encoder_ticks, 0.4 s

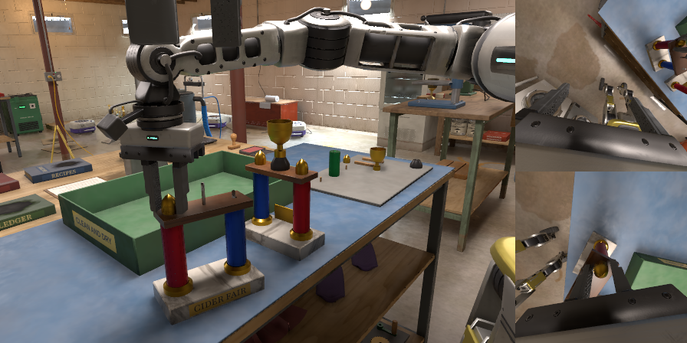R joints 97 -6 -106 41 -72 84 141, 557 22 1031, 0 0 -100, 100 -9 0, 33. L joints 138 54 -108 95 -61 109 -139, 396 289 1262, 0 0 -100, 0 -100 0, 110. Torso joints 476. Base. Camera 316 516 1245, 19 -93 -30, -98 -19 -3
3156,1977,838,2518,1227,3007,3650,33,3619,2664,819,3125,1358,3291,468,110,476,0,0,2048

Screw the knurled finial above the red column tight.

3143,1979,870,2513,1195,3021,3077,33,3619,2664,819,3125,1358,3291,468,110,476,0,0,2048
